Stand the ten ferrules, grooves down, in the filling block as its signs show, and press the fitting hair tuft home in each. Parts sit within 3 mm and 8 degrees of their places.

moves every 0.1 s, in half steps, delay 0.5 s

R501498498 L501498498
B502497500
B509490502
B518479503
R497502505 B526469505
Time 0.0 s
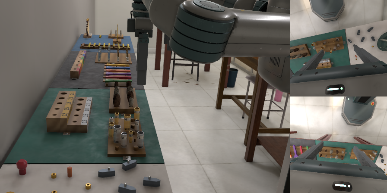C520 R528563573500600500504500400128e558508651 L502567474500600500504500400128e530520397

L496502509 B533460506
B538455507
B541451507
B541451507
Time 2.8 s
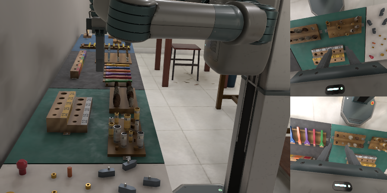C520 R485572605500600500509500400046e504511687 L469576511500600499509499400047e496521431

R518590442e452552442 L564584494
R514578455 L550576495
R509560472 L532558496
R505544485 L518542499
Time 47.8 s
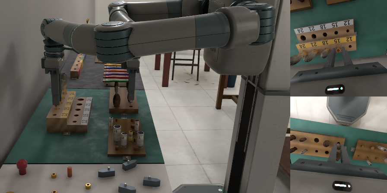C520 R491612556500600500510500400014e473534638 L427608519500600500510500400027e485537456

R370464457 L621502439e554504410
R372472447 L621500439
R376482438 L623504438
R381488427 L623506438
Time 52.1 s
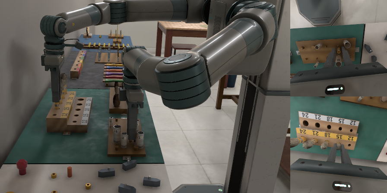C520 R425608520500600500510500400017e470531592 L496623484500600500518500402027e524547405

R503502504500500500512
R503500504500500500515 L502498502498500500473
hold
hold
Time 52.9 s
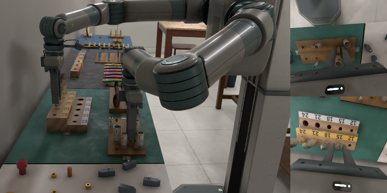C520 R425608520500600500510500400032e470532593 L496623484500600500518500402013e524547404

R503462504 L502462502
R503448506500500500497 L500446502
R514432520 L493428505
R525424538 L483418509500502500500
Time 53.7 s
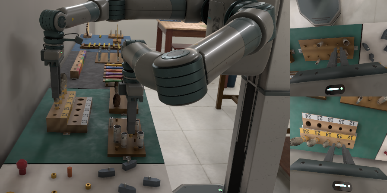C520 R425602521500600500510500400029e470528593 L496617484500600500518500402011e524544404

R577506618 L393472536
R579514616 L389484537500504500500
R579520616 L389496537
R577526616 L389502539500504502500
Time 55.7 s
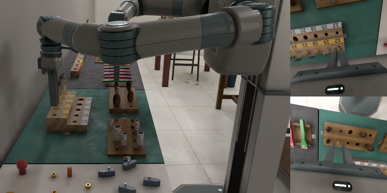C520 R473609595500600500510500400029e493530677 L427607507500600500510500401011e489537447

hold
R501498496 L504498497
L503498495
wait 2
R504498497
hold
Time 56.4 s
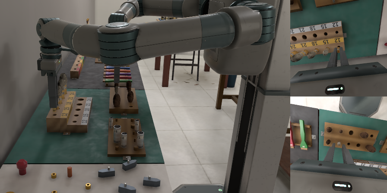C520 R474610596500600500510500400029e494531677 L427608506500600500510500401011e489538447

hold
R502512498 L502506500
R502530500 L502514500
R502548500 L502520500
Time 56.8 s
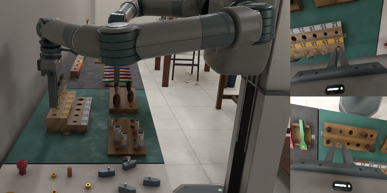C520 R474610595500600500510500400029e494531677 L427608506500600500510500401011e489538447

R502556500 L500520500
R502548498 L502520500
R502536498e497518494 L502522498
R502520500e497508494 L504522497
Re497500496 L502518498
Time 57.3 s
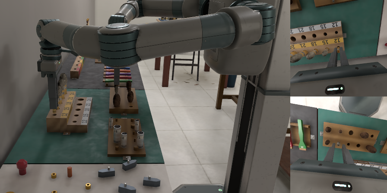C520 R474614595500600500510500400029e493533677 L427610506500600500510500401011e489539447

L502510500
L502504500
hold
hold
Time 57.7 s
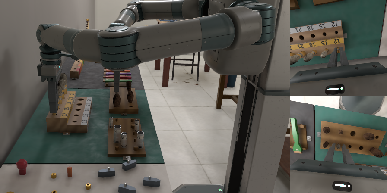C520 R474621595500600500510500400029e493537676 L427613506500600500510500401011e489540447

R502498498500500500471 L502498500500500500513
hold
hold
R502498500
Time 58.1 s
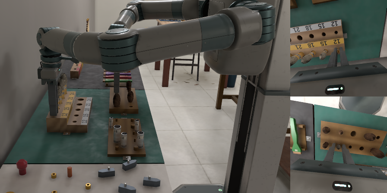C520 R474622595500600500510500400029e493536676 L427615506500600500510500401011e489542448

R502496500
R502490500 L502492500
R502478500 L502484500
R502462500 L502470500
R501448494 L506458497500502500514
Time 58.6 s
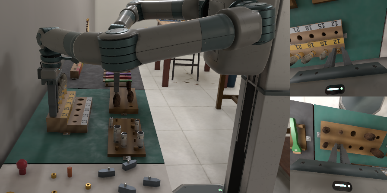C520 R474622595500600500510500400011e493536676 L427615506500600500510500401024e489542448

R486440468 L517454493
R470438438 L534456486500502500500
R454446407 L555464478500502500500
R444452386 L573472468500504500500
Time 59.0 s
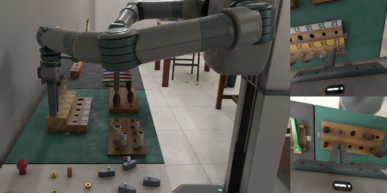C520 R473620595500600500510500400011e493536676 L427614506500600500510500401024e489541448

R440462377 L587478465
R436466374500500502500e433480372 L593484464
R436468374 L595488464500504498500e542494431
R436472374 L595492464e543494435
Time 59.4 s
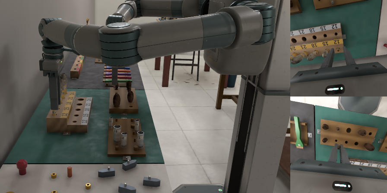C520 R469610588500600500510500400011e488531670 L431607505500600500509500400038e490537443

R436472374 L595492464500504498500e545492437
R438476373 L597496464e547496436
R436478374 L597496464502504498500
R435478372 L595496464
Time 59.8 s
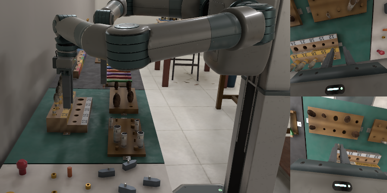C520 R460605570501600500510500400011e479529655 L443604500499600500508500400038e495536434

R433478372 L595498466500504498500
R434478374 L593500466
R434482374 L590504469500504498500
R436484378 L580508473
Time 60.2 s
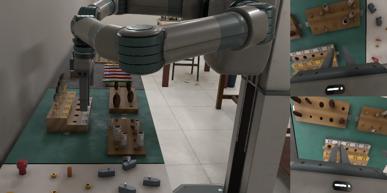C520 R450601549501600501510501400011e472525634 L458603494499600500506500400038e503535423

R440490387 L567514477500504500500
R449498402 L552518482
R463510432 L533518490
R476518460 L518518499500502498500
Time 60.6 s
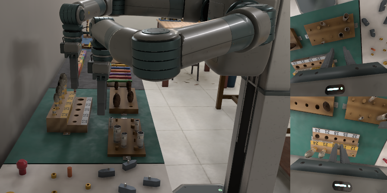C520 R437597526501600501510501400011e469525604 L475603487499600500503500400038e513535411

R487516486
hold
R500502502 L500500502
hold
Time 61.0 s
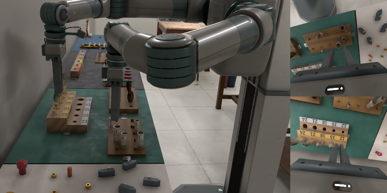C520 R429597508501600501510501400011e472525581 L484606483499600500502500400038e519537406

hold
hold
hold
R503498506 L501498504
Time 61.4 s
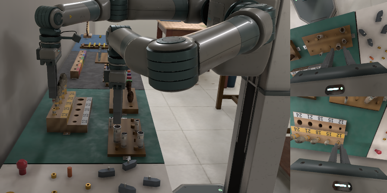C520 R427599506500600500510500400011e473527578 L485608483500600500501500400038e519538406

hold
R503498506
hold
hold
hold
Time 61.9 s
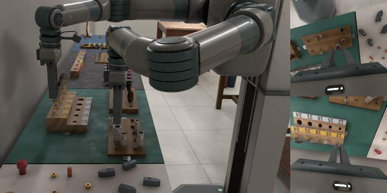C520 R427599506500600500510500400011e473527578 L485608483500600500501500400038e519538406

R502512502 L503512504
R500524502 L503530504
R502532502 L503552504
R500532502 L502562502
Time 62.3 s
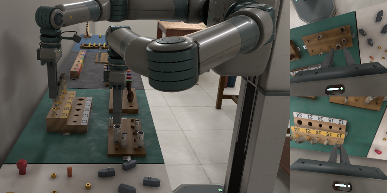C520 R427599506500600500510500400011e473527578 L485608483500600500501500400038e519538406

R503534504 L502556502
R503540504 L502540502
R503546504
R502548502 L500508502
R502536502 L502502502
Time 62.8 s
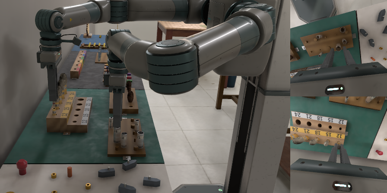C520 R427603506500600500510500400012e473529578 L485614484500600500501500400038e519542407

R503534504
R502520502 L498502500
R503508504
R503504504
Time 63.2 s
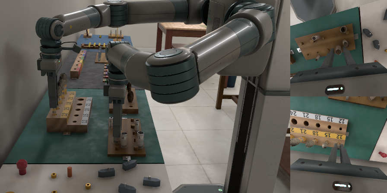C520 R427609506500600500510500400013e473533577 L485620484500600500501500400038e520545407

hold
hold
hold
hold
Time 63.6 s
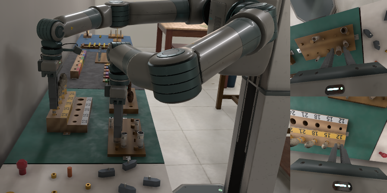C520 R427609506499600500510500400013e474533577 L485620484500600500501500400038e520545407

hold
R503502504500500500511
R503500504500500500515 L500498502500500500462
R502496502
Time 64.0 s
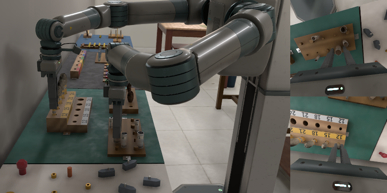C520 R427609506500600500510500400013e473533577 L485621484500600500501500400038e520545407

hold
hold
hold
R502492502
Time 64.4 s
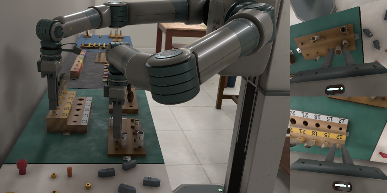C520 R427609506500600500510500400028e473533578 L485620483500600500501500400038e520545407

R503482504
R503468504
R503452506500500500516
R507434515
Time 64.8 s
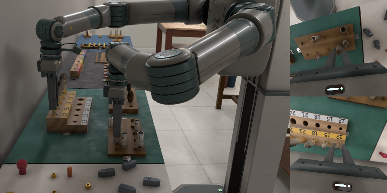C520 R427609506500600500510500400028e473533578 L485620484500600500501500400023e520545407

R512418532
R524420565 L502490502
R534428593 L502478502
R542450618 L503462504
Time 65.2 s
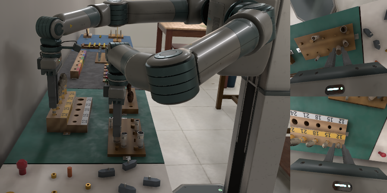C520 R427606506500600500510500400031e473531578 L485620484500600500501500400023e520545407

R549468629 L500448508e491472504
R554486634 L484444534500498500500e466472525
R556496634 L465444565e437474553
R558504634 L447456597500496500500e411484582
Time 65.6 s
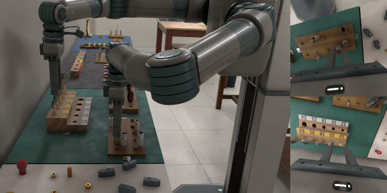C520 R429594512500600500510500400044e471524584 L485620483500600500501500400023e520545407

R558510634 L434466616
R561514633 L430478627500496500500
R565516630 L429484629
R569518628 L429488631500496502500
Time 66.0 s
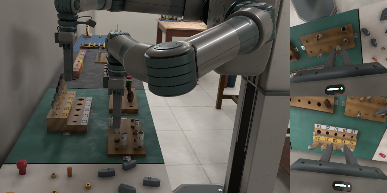C520 R436589532499600500510500400044e469520608 L483612486500600500501500400023e519541407

R572520625 L429490631500496502500
R574524625 L427490632500496502500
R577526620 L427492632500496502500
R581530615 L427494632500496502500
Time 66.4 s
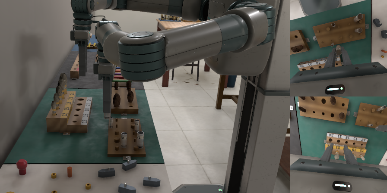C520 R446591556499600500510500401044e473520637 L471607507501600500504500400023e500539427

R583532609 L427498630
R576536594e562516590 L428502627501496504500
R567538577 L428508625501496504500
R548538550 L436516614501496504500
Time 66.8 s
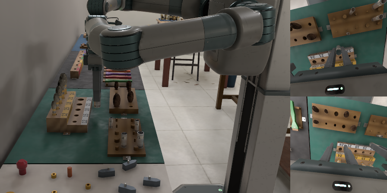C520 R458594576499600500510500400044e481523658 L459606528501600500506500400023e488539449

R529536527 L443524598
R514524510 L461530566
R506512501 L476532537502498502500
L490524512
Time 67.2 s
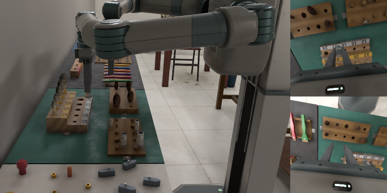C520 R469600591499600500510500400044e489526672 L449606547501600499508499400023e483538466

hold
hold
hold
hold
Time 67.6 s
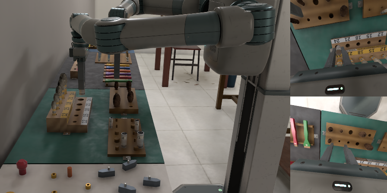C520 R473605597500600500510500400044e494528678 L440610563501600499509499400023e480539487

hold
hold
R501498496 L504498497
R501498494 L503498495
hold
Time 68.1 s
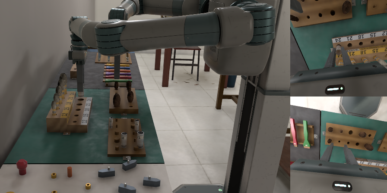C520 R474605597500600500510500400044e494528678 L439612564500600500510500400023e480541489

hold
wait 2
L502506498
L502514498
L502520498
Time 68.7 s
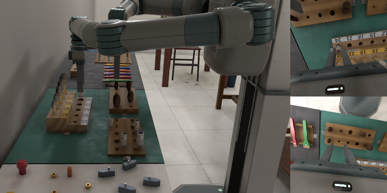C520 R473605596500600500510500400044e494529677 L439612563500600500510500400023e480541489

L502520498
L502520498
L502520498
L502522498
L502520498
hold
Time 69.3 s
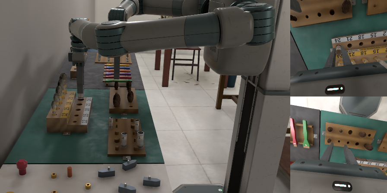C520 R473605596500600500510500400044e494529677 L439614563500600500510500400023e481542489

L504504497
hold
hold
L502498498500500500513
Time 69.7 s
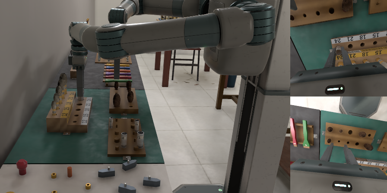C520 R473606596500600500510500400044e494529677 L439618563500600500510500400023e481545489

hold
hold
hold
L504496499
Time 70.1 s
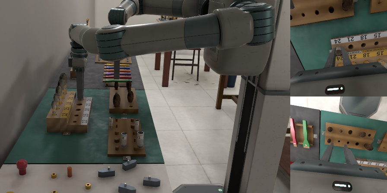C520 R473605596500600500510500400044e494529677 L439620563500600500510500400023e481545489

R503496495 L504490499
R504496491 L502478500
R505496485 L502462498
R504496477 L505450493
R504494469 L523444471
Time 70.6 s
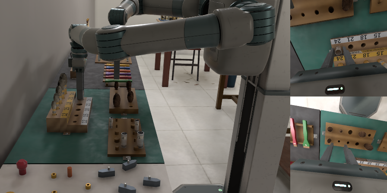C520 R473605596500600500510500400044e494529677 L439620563500600500510500400036e481545489

R505492462 L543448445
R508492454 L564458417
R509490448 L577470398
R507490442 L583478389
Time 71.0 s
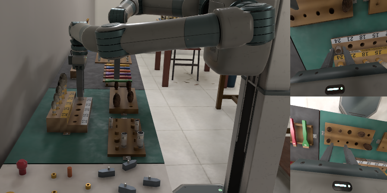C520 R474605594500600500510500400044e493529676 L439615563500600500510500400036e481543489

R507490440 L587484386
R507490440 L587486388
R509490439 L589490388
R509490439e467492441 L589492386
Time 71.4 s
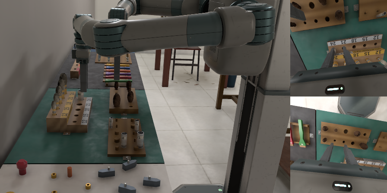C520 R474604589500600500510500400044e490529672 L445608555500600500510500400036e481540479

R509490437 L589494386
R507492438 L589494386
R507490438 L587492386
R507494442 L587494386
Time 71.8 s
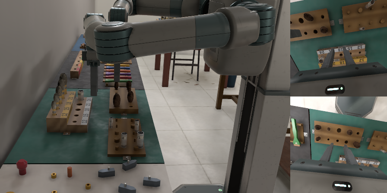C520 R475603578500600500510500400044e483529662 L460606534499600500510501400036e486539453

R508496444 L587496388e581492389
R509500450 L589498388e588490394
R508504456 L589500388
R506510464 L589504388
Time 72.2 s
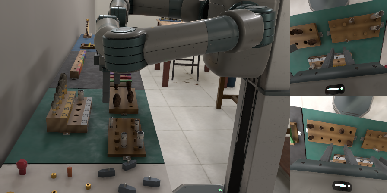C520 R476602569500600500510500400044e479527654 L473605518499600501510501400036e493539438

R505510471 L584504393
R502512479 L575506403
R504514489 L566512418
R501514496 L548518442
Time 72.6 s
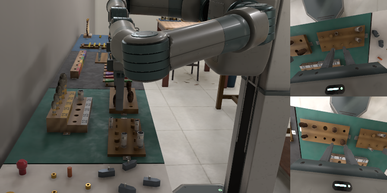C520 R477601560500600500510500400044e475527645 L486604500499600501510501400036e506538420

R502510500 L530522466
R500506502 L514516485
L505510495498500500500
hold
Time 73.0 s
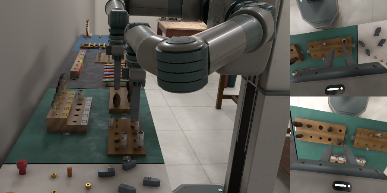C520 R478603555500600500510500400044e473528639 L499605482500600501510501400036e524538403

hold
hold
hold
hold
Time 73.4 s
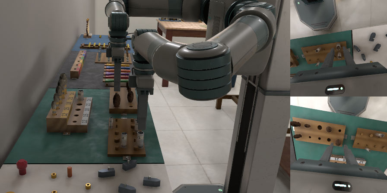C520 R478605554500600500510500400044e473529639 L504609476500600501510501400036e534538397

L501498504
R501500506 L499498506
hold
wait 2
R502498502
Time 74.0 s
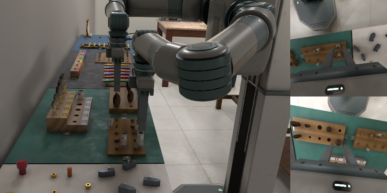C520 R478605555500600500510500400044e473529639 L504609476500600500510500400036e534539397

hold
hold
R502510502 L502510502
R502526502 L502526502
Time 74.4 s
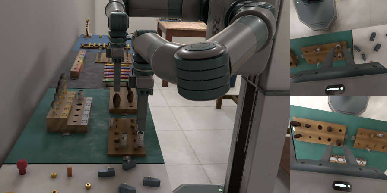C520 R477605555500600500510500400044e473530639 L504609477500600500510500400036e533539397

R502554502 L502546502
R502574502 L500562502e501528504
R502574502 L500558502
R502554502 L500544502
R502530502 L502524502
L502510502
hold
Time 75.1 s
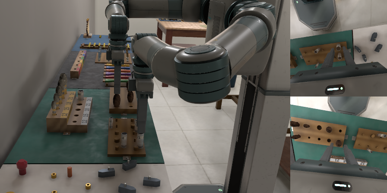C520 R478609555500600500510500400044e473532639 L504613476500600500510500401036e533541397

L502500502
R500498502
hold
R500498502500500500460
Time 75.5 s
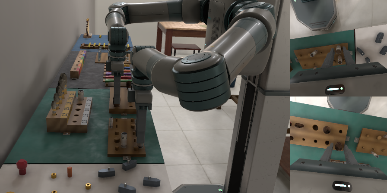C520 R478619555500600500510500400044e474539639 L504621477500600500510500400036e533544398

R500498502500500500460
R502498502500500500461
hold
R502496502
R502488502
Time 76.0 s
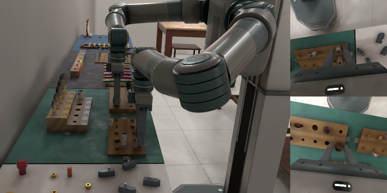C520 R478620555500600500510500400044e474539639 L504622477500600500510500400036e534545398

R500474502
R500458502
R491442504
R467428508
